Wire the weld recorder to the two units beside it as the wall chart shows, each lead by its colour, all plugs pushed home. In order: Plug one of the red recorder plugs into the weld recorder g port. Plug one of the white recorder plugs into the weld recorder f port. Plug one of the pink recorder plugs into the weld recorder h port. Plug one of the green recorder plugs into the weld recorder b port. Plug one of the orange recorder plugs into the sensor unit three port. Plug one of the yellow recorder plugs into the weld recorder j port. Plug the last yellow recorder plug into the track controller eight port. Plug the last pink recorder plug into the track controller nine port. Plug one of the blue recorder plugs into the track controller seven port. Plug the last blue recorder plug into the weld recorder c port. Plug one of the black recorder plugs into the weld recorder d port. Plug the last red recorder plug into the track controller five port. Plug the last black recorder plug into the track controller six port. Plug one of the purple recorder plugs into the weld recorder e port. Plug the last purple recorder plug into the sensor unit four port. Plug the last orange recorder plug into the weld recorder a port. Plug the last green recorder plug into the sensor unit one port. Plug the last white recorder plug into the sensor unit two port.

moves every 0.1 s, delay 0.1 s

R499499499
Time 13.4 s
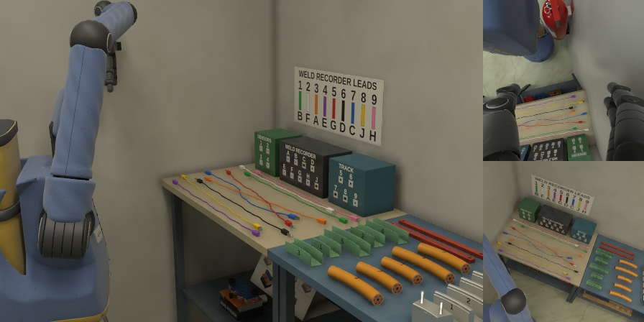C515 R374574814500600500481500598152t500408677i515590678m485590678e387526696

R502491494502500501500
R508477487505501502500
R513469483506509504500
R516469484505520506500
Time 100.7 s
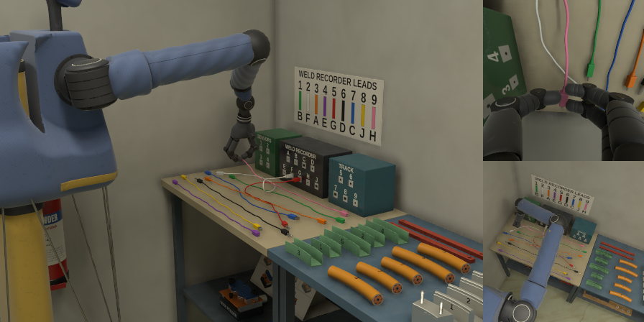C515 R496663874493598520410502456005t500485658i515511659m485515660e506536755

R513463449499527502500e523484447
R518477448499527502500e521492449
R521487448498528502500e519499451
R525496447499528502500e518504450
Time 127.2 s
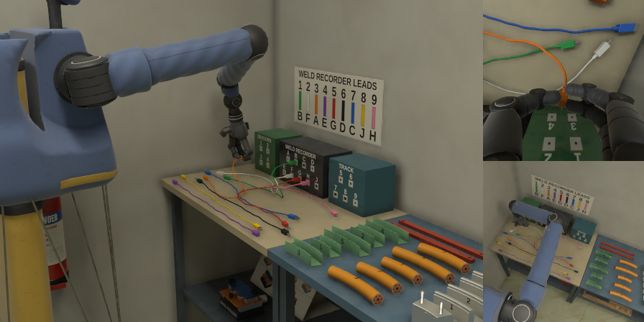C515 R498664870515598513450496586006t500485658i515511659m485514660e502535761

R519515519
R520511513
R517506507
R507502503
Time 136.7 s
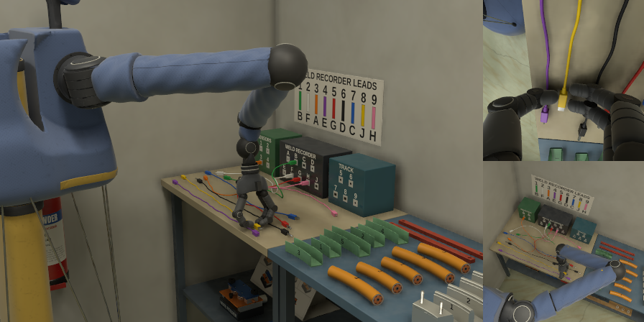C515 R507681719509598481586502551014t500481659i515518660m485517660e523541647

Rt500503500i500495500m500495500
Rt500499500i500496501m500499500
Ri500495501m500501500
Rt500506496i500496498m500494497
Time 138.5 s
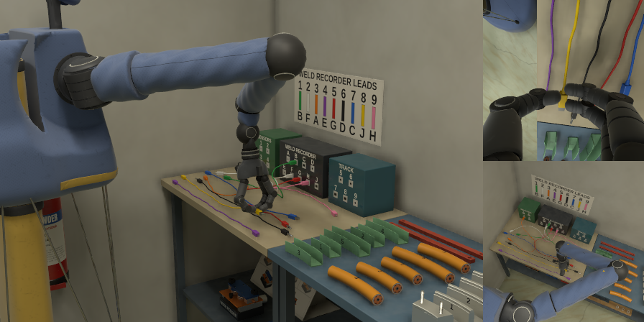C515 R509667722511598483581501559005t500484658i515511659m485513660e522534645

R516453530501473499500
R519461535500473499500
R521474538500473499500
R522483540501472499500e501491515
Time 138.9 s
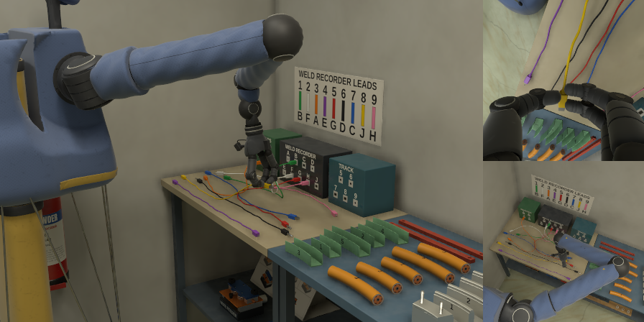C515 R516649735518598489552500585005t500484658i515511659m485513660e520522647

R523493543502472499500
R524499545502473499500
R526504547502473499500e506508519
R528507548502473499500e506508521
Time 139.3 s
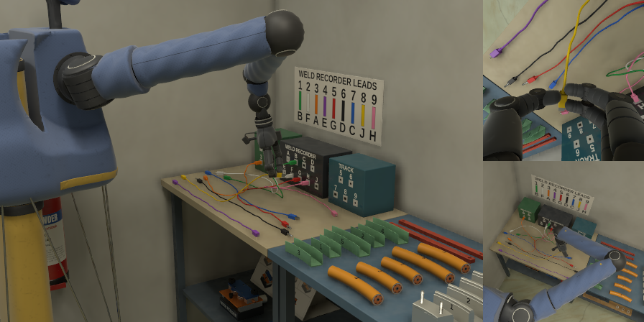C515 R527647753521598498515499599005t500484658i515511659m485513660e521520656

R527511548503473499500e505509521
R525516546503473499500
R524526542503472499500
R523533539503473499500
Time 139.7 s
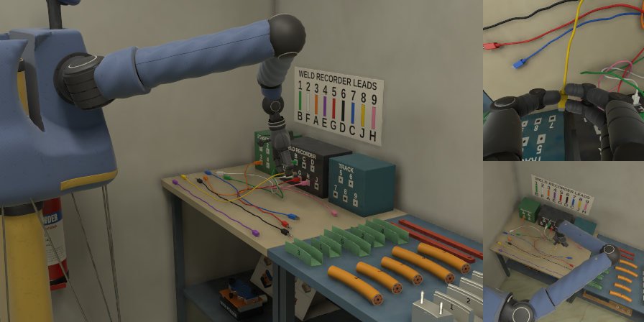C515 R538653773519598507476497597005t500484658i515511659m485513660e524523667

R522534532503476499500e506524518
R521529526503481499500e505521516
R521522520502490499500e504518515
R522519517e503517516
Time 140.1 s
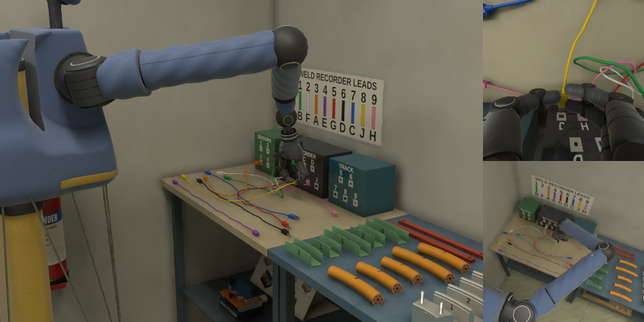C515 R548666786515598515447496585005t500484658i515511659m485513660e526531676

R521514514e502514515
R518510510501500499500e501511511
R510504506
R503501502
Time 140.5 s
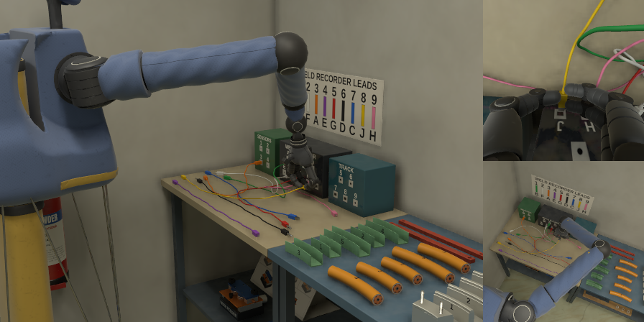C515 R557672791515598516446495584005t500484658i515511659m485513660e527536682

hold
hold
hold
hold
R503499502
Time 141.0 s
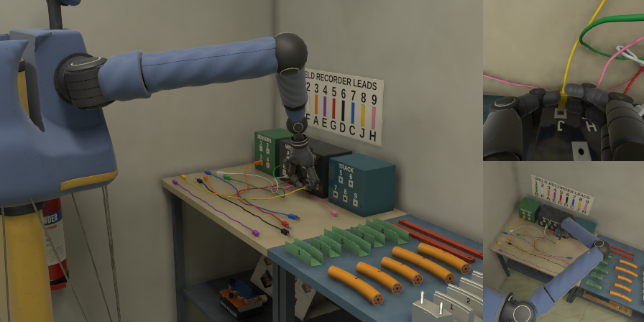C515 R557672792516597516446495584005t500484658i515511659m485513660e527536683

R507500505500501500500
R508500506
R507499505
R503498503
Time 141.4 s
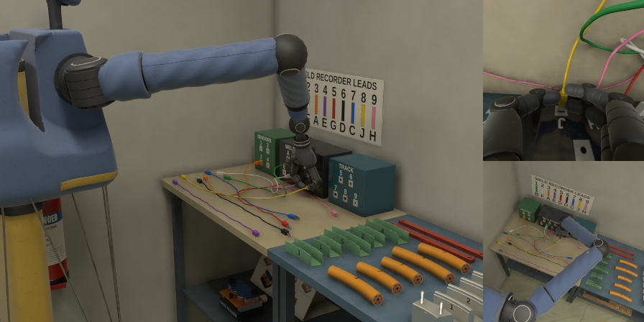C515 R560672793516597516447495584005t500484658i515511659m485513660e527537685

R501498502
hold
hold
R504498503
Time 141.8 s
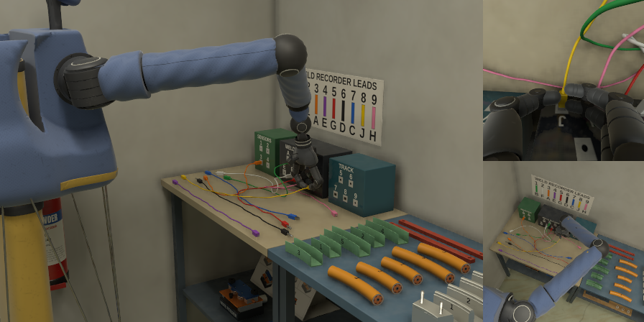C515 R561672794516597516447495584005t500484658i515511659m485514661e527537685

R507498505
R508499505
R508498506
R506499504
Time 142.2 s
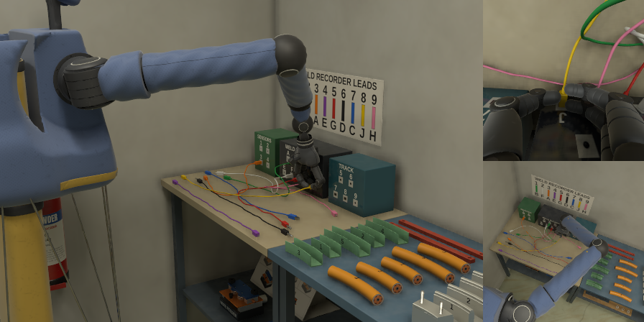C515 R563672795516597516447495584005t500484658i515511659m485514661e527538686

hold
R504498502
R502498502
hold
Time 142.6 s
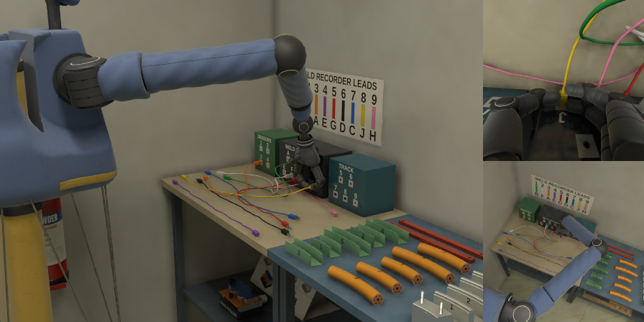C515 R563672795516597516447495584005t500484658i515511659m485514661e527538687

hold
R501498501t500515491i500490495m500486493
R499498500t500506496i500498498m500495496
Rt500496500i500508500m500505499
R499499500t500492501i500511501m500508499
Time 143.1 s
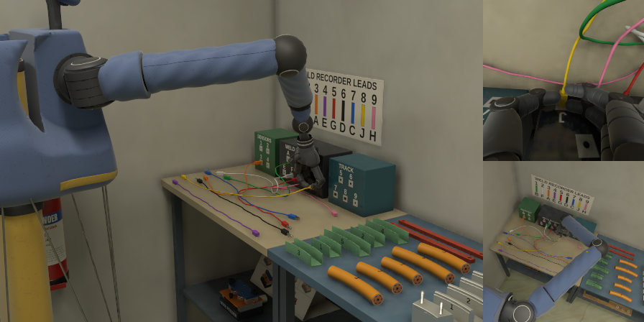C515 R562672795516597516447495584006t500484658i515511659m485514661e527538686

R498498500t500491502i500512502m500509500
R496497499t500494500i500506501
R490493496t500498499m500502500e500496496
R483488492t500500499e500494490
